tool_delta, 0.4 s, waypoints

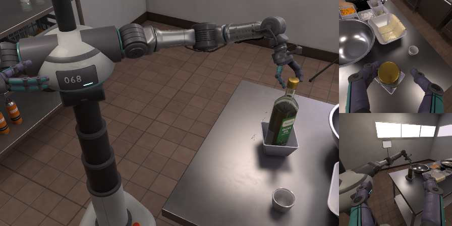R -276 367 543, 78 11 62, 62 -5 -78, 83, tips 0 -50 96, 8 49 97, -8 49 97. L 357 570 780, 32 74 -59, -88 0 -48, 48, tips 0 29 95, 8 -29 97, -8 -30 96. Camera 863, -1 66 75, 100 1 0

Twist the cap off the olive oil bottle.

R500500500 L497491497500500500476t500484498i500513499m500513499
